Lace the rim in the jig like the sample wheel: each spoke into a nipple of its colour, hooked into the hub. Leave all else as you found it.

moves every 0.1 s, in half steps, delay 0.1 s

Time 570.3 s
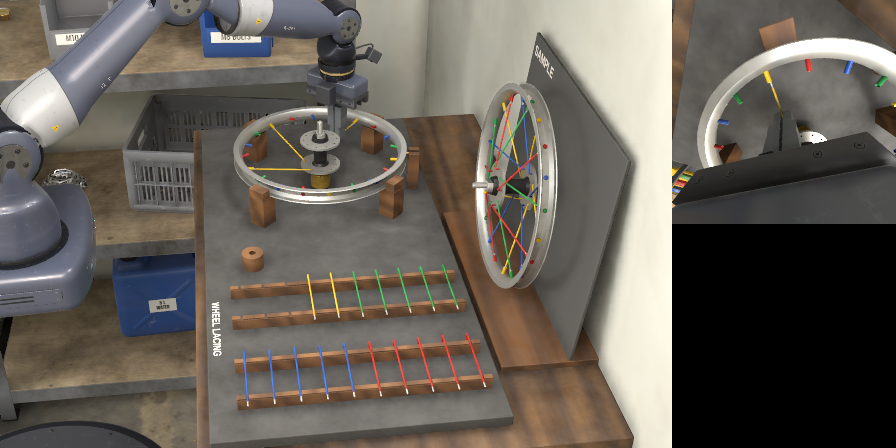C534 R502738681501600499580499441001e436646636

R504498504
R501498501501500499500
R500500500503500497500
hold
R497500497503500497500
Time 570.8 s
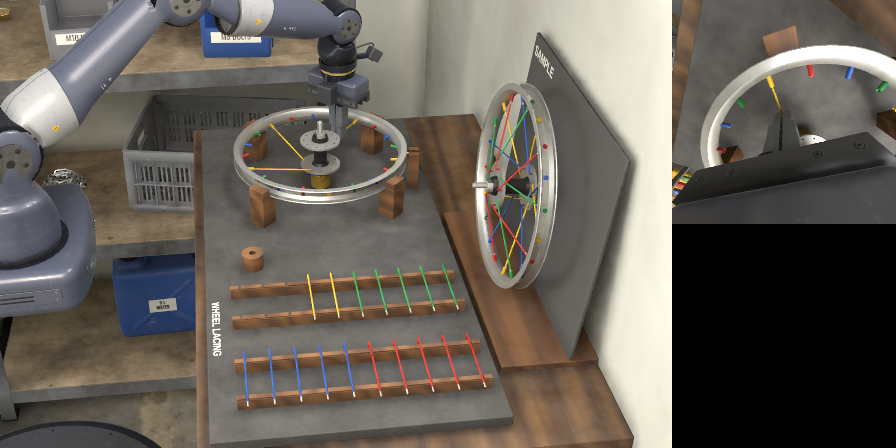C534 R502738682502600501581499441001e437646636

hold
R497498497501500499500
R500498497503500500500
R500500497504500498500
R498500496504500496500
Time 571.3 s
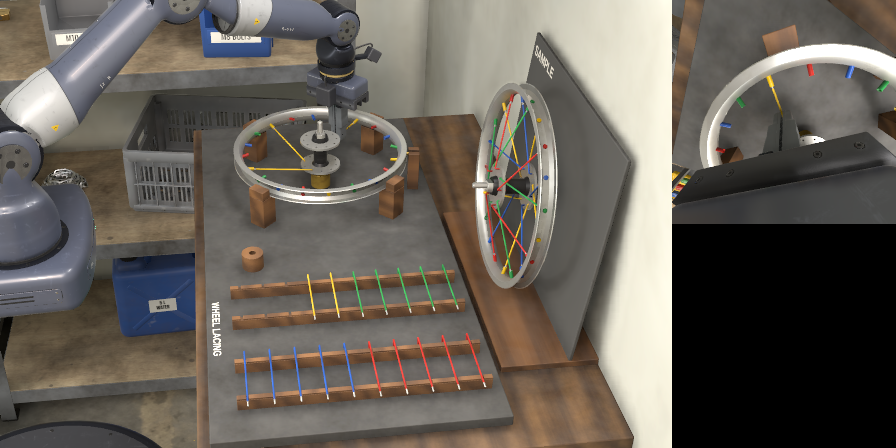C534 R502738682503600503580499441001e436645635

R497500497504500496500
R499500499506500497500
hold
R500498497501500499500
hold
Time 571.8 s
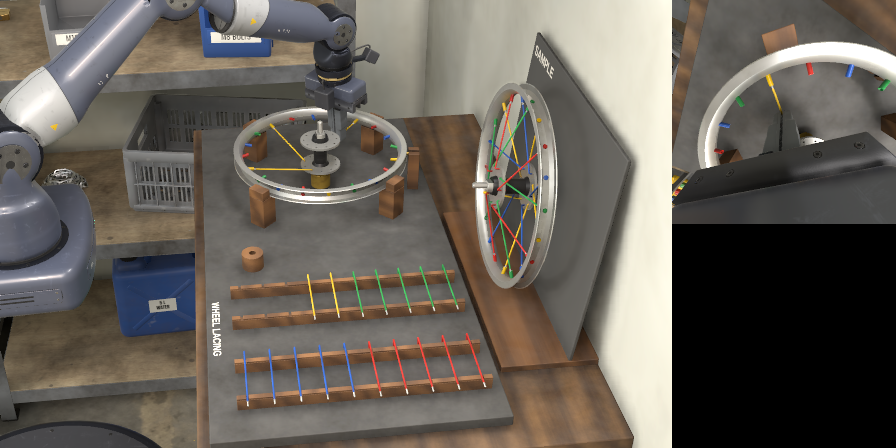C534 R502739681506600507580499440001e435643634

hold
R499498499500500500513
hold
hold
hold
R498486496
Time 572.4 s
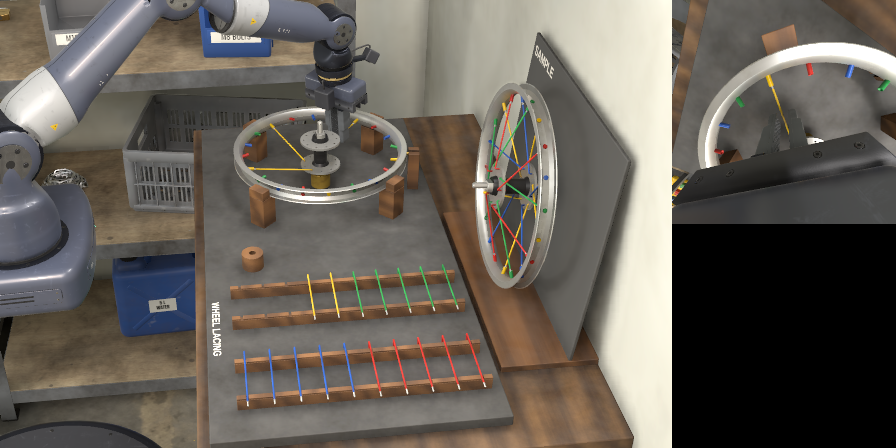C534 R502739682506600506580499440014e435643634

R498466496
R497440489500504500500
R496418477501508501500
R496416458501516501500
R492428438501528501500
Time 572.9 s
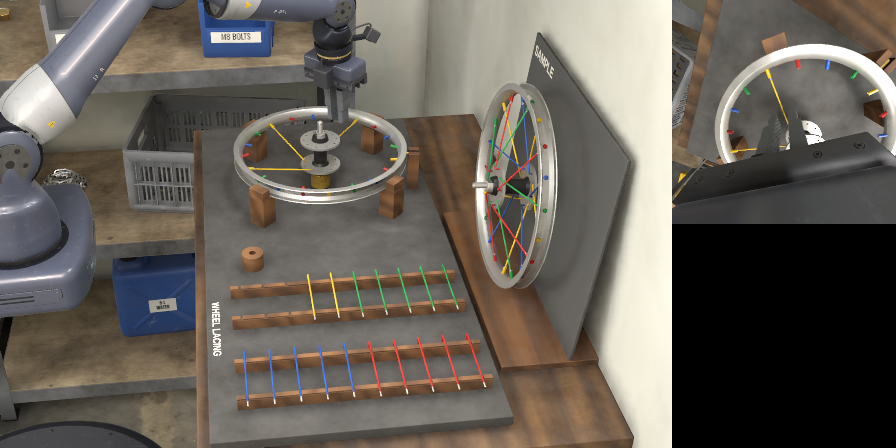C534 R502723677506600507576500435014e431635629

R490446414502542504500
R488466396503554506500
R490486384505566507500
R490504381503572508500
R489516383502576507500
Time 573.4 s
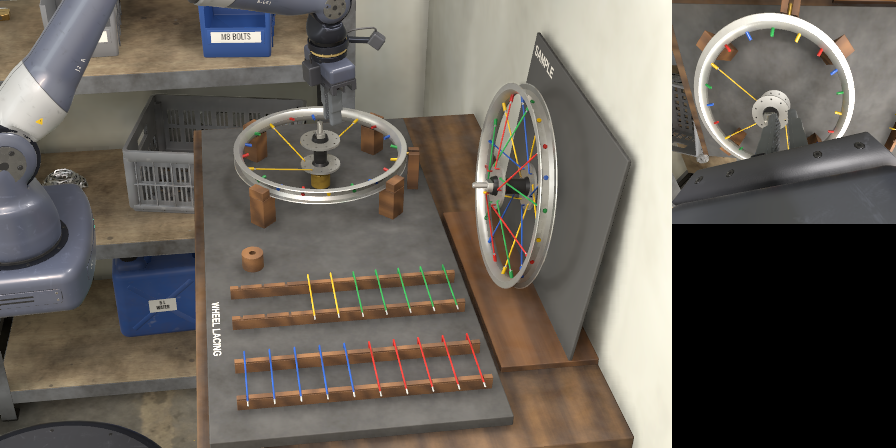C534 R500715652505600507538505408014e426624617

R489524383502578507500
R487530384503578508500
R489534383503580508500
R490534387502578507500
R489536386500580508500
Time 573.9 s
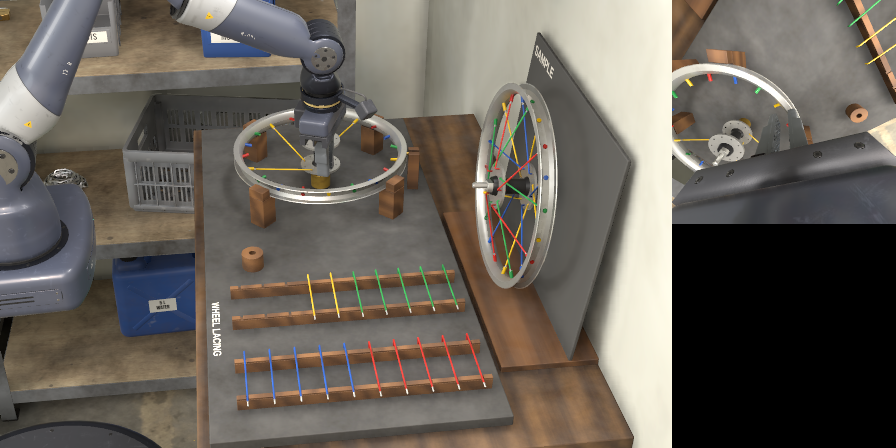C534 R497723621503600508465508407014e424619603

R489538386500578508500
R489536386500574508500
R490534387500570506500
R490532387500568506500
R489532391500560506500
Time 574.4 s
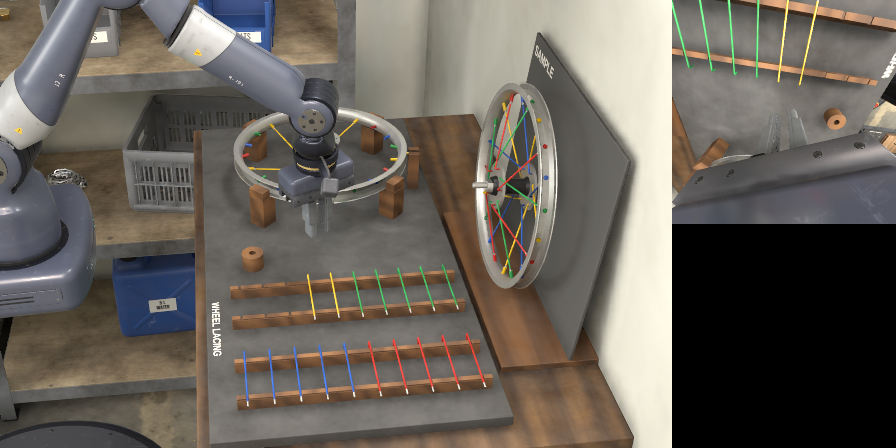C534 R494734586501600508409504458014e428621587

R491530404499548504500
R493528428497534503500
R494530451497522503500
R496524472499512501500
hold
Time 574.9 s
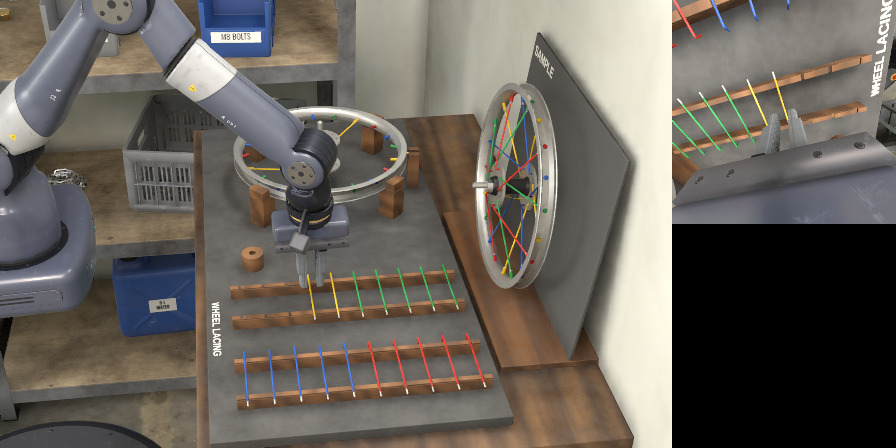C534 R492742569500600507401501486014e431624579

hold
R499498501
R499500501500500500500
R499506501
R499518501
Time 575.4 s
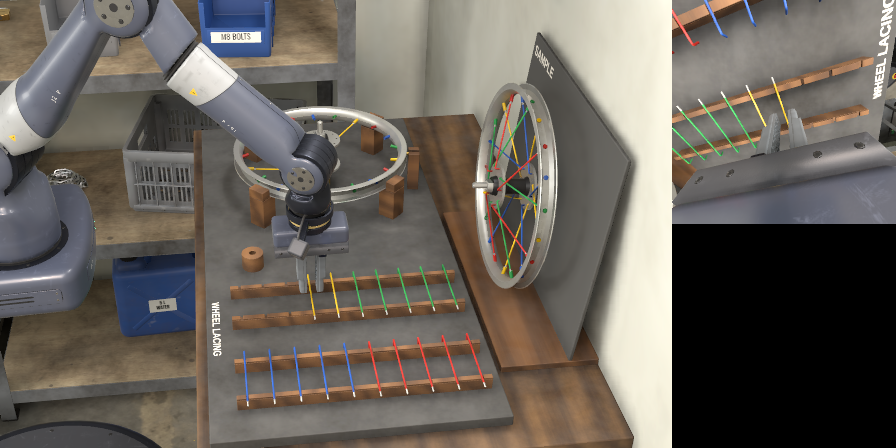C534 R492743569500600507401501487014e432625578

R499526501
R500524500
R499514499
R499506499
hold
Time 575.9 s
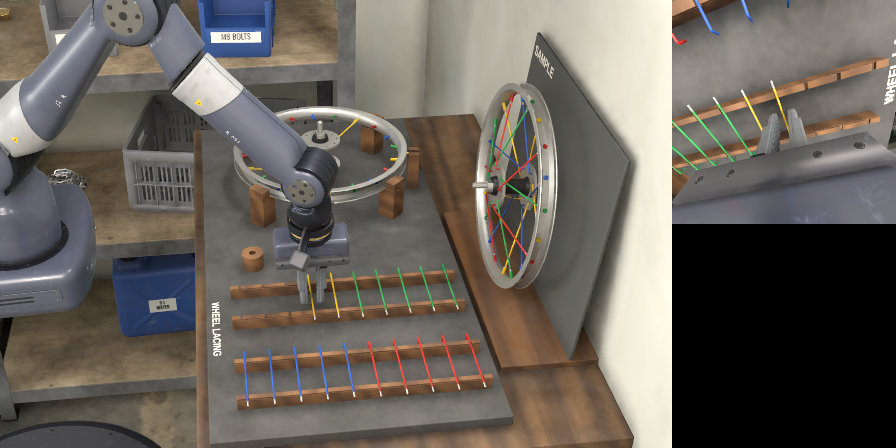C534 R492748569500600507401501487014e435628577

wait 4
R497500503
hold
hold
hold
R499498499500500500486
hold
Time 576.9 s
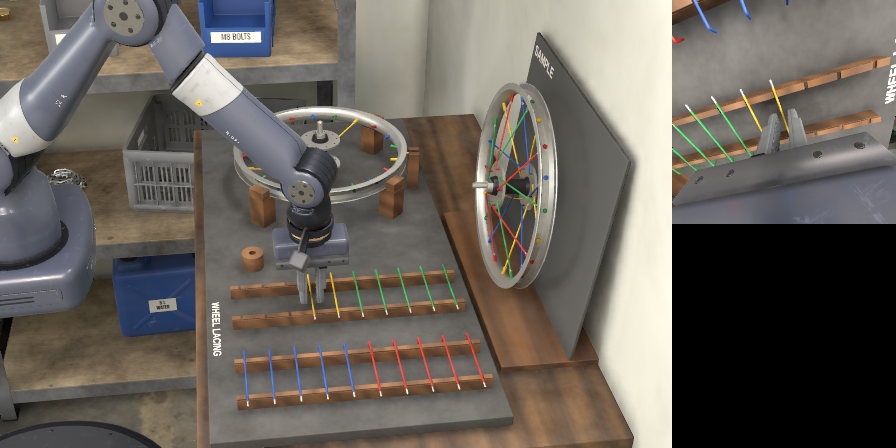C534 R492748569500600507401501487014e435628577

hold
hold
R499488501
R499468501
R502452513500498500500
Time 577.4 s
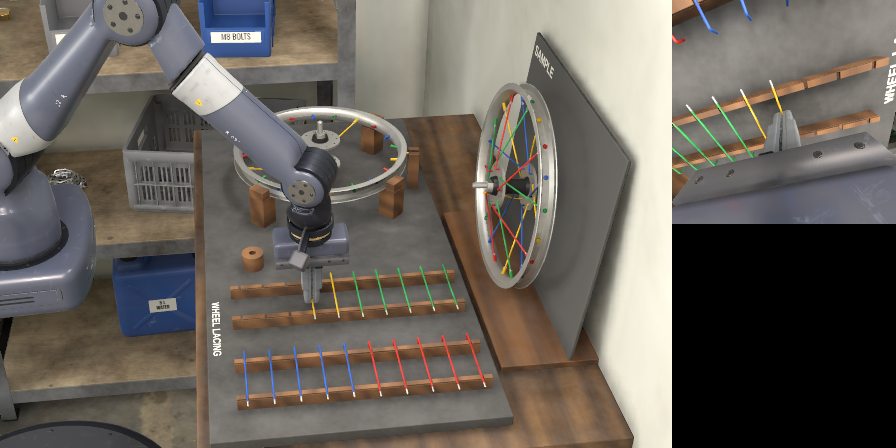C534 R492748569500600507401501487001e434628578

R505442530500492500500
R511442556500486500500
R516446583499478499500
R518452601499470499500
R520456608499466499500
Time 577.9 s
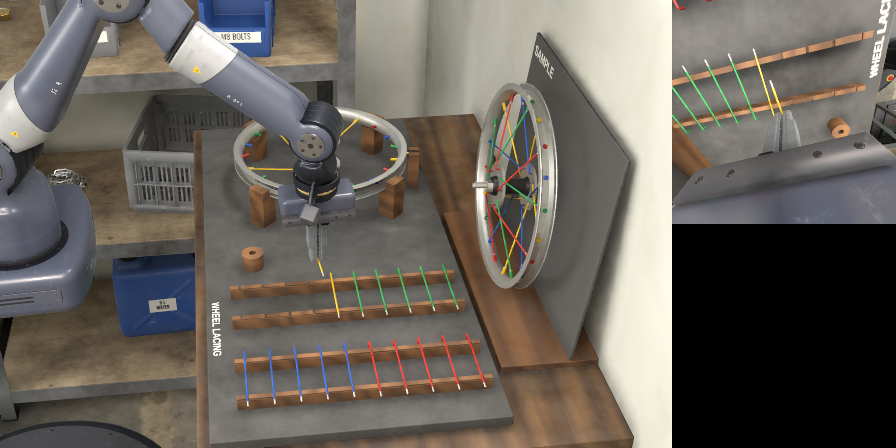C534 R495732584499600506404501474001e428621588

R521456610500464497500
R521456610500462497500
R521458607499460499500
R521458610500460500500
R521460610500460500500
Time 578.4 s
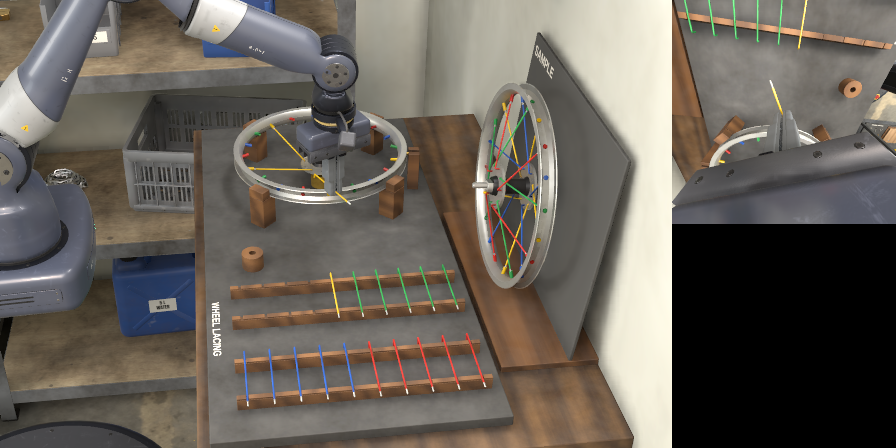C534 R501722611499600504417502445001e428621599

R521464610499458499500
R523472611499458499500
R523478611500460500500
R521490612500462500500
R521506610500464500500
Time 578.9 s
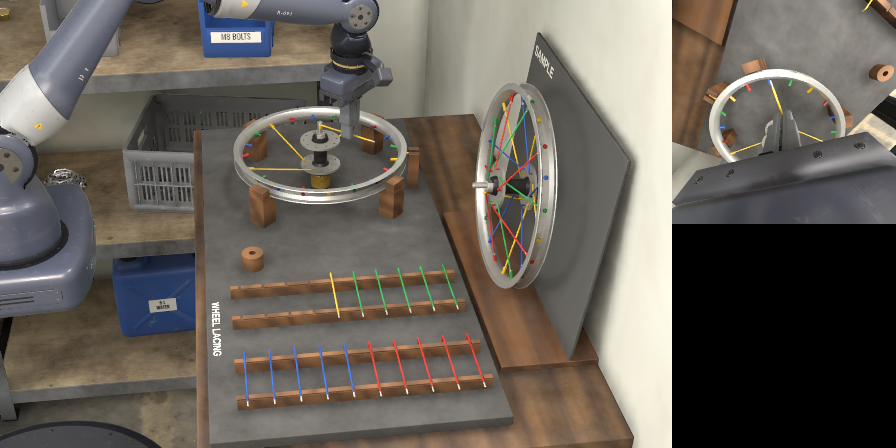C534 R508713642498600502444500417001e433628613

R518528596500470500500
R516550580500478500500
R512564555501486499500
R507574534501492499500
R502568515
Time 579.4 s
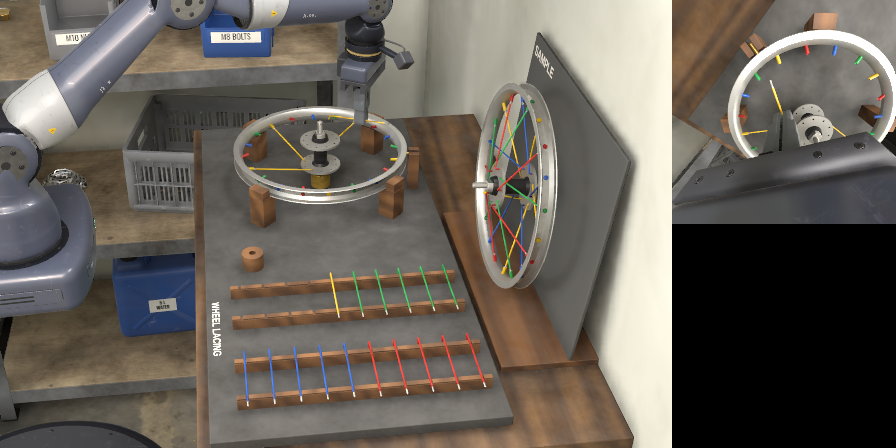C534 R513723666497600500466500406001e441645627

R500552506
R500530500
R499512499
R499500499500498500500
hold
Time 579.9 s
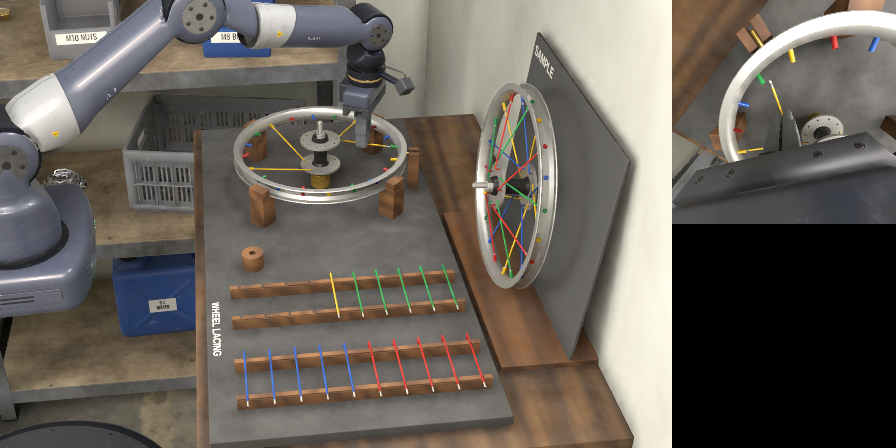C534 R513735669498600501468500405001e443650629

hold
R497500494
R497502492
R498502487
R497500486
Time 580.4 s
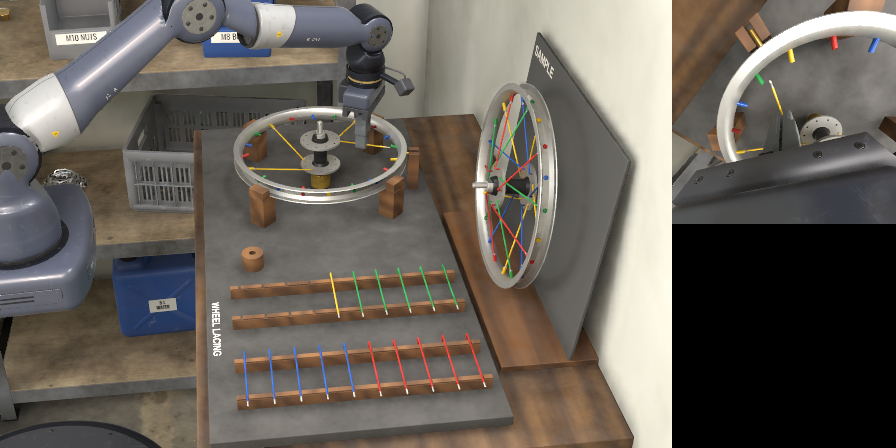C534 R513736668497600500468500405001e443650629

R497500486500500497500
R498500487
R498502487
R498502487
R498502487
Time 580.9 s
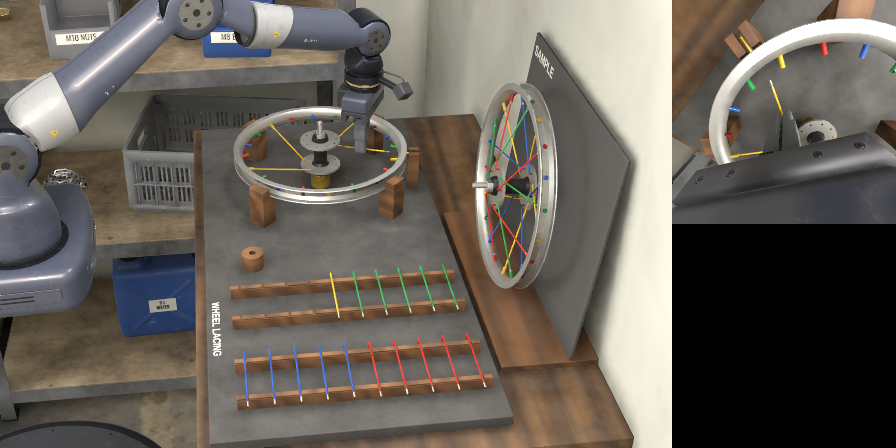C534 R513736665499600500468500405001e443648628

R497502486
R497502486500500497500
R500500489
R500500489499500499500
R501502490499500499500
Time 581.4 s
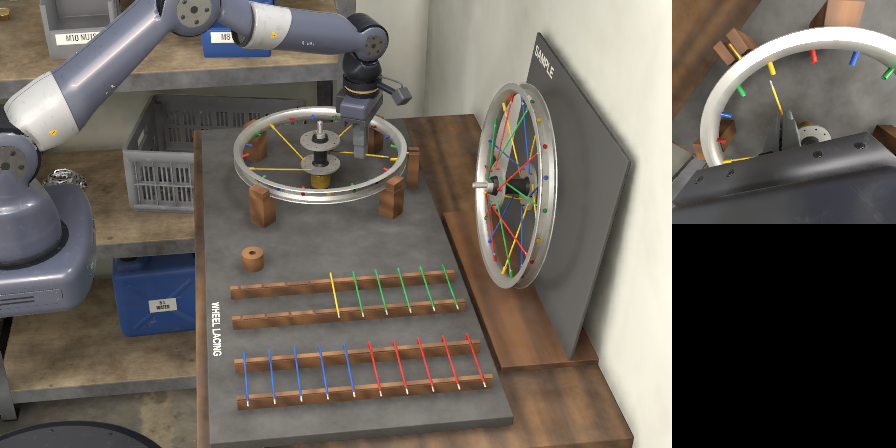C534 R513737662500600500468500405001e442646626

R501500493
R503498494
R504498496
R506498497500500497500
R506498497
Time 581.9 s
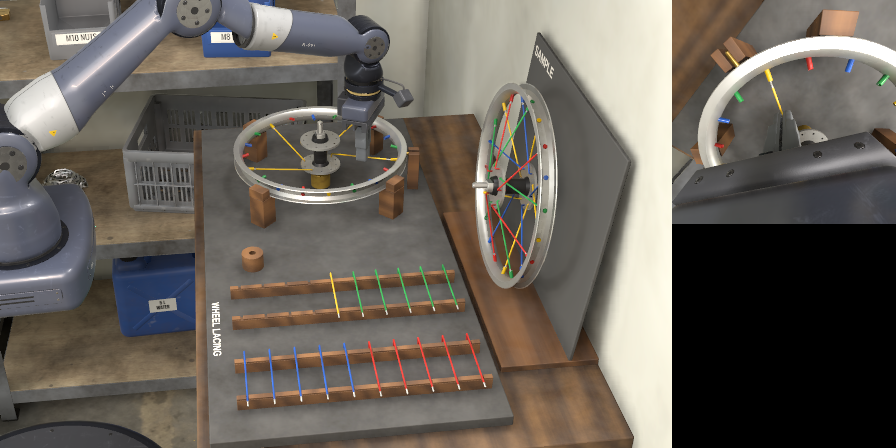C534 R513738661500600499469500405001e443647626

R506498497
R506498497
R504498496500500497500
R503500497
R500500497500498497500
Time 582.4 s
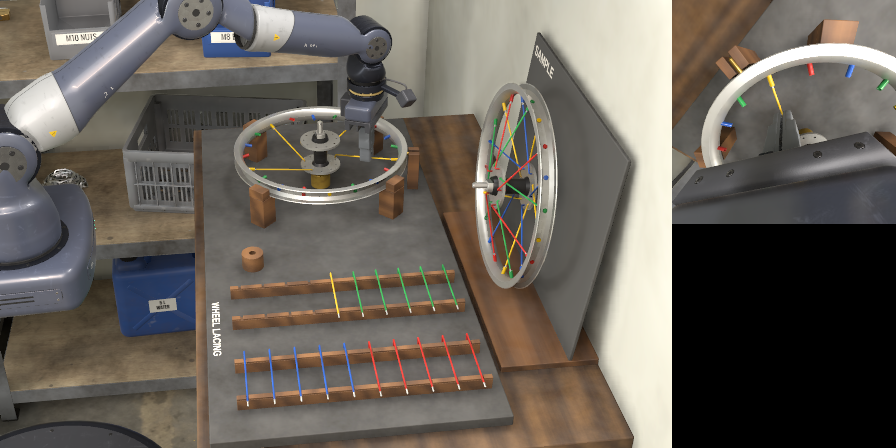C534 R515738660502600499468500405001e443647626

R499500499498498496500
hold
hold
R499500499500500497500
R499500499498500496500
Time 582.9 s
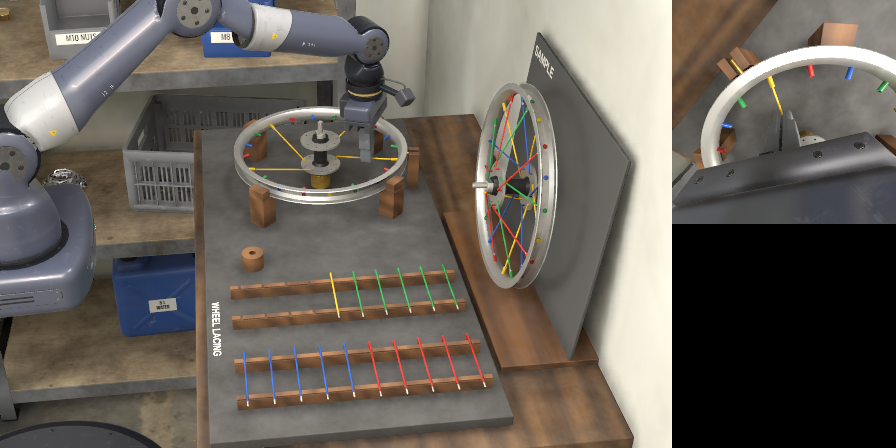C534 R515738660504600498469500405001e442646626

R497502500498500496500
R497502500500500494500
R496504499498500493500
hold
hold
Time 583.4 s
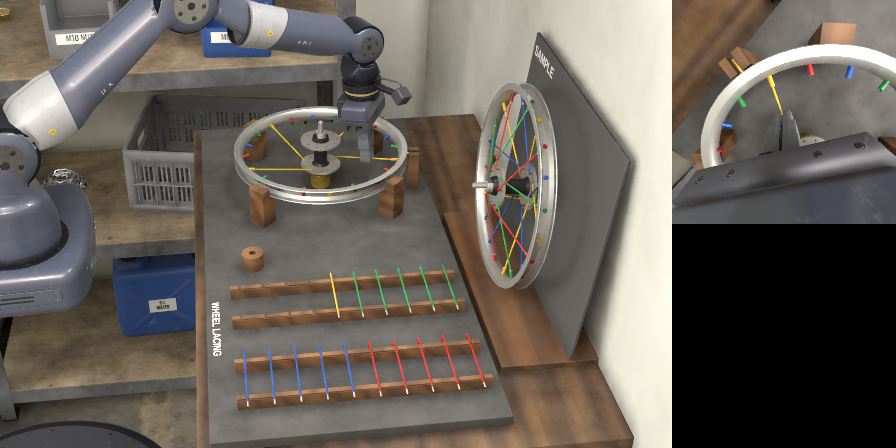C534 R515739660509600497468500405001e441644627

hold
R499498499500500500513
hold
hold
hold
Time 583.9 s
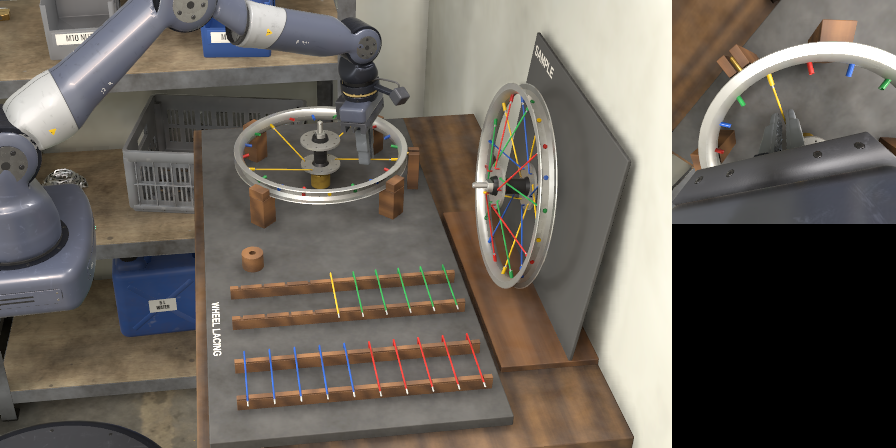C534 R515739660509599496468500405014e441645627

R500494497
R500478494
R497460489501502499500
R492452471501506499500
R490452447501514501500
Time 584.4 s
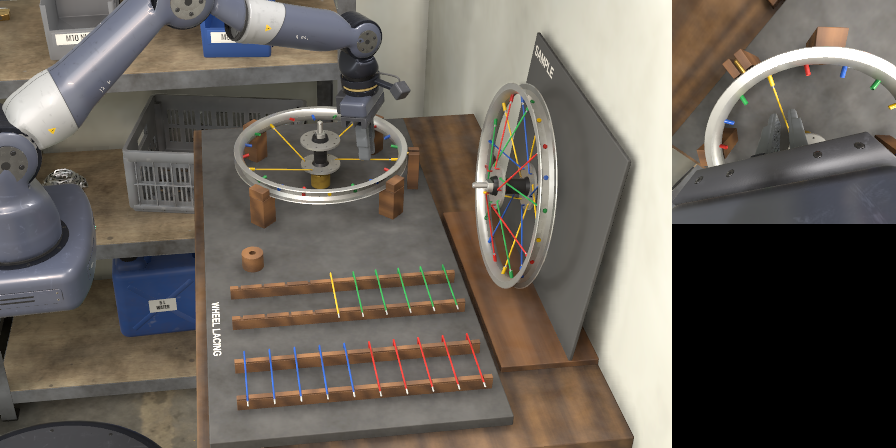C534 R515735659510599497468500405014e440642626

R487462420506524503500
R483474397506532503500
R482486387506538503500
R482494385507542504500
R482500385507546504500
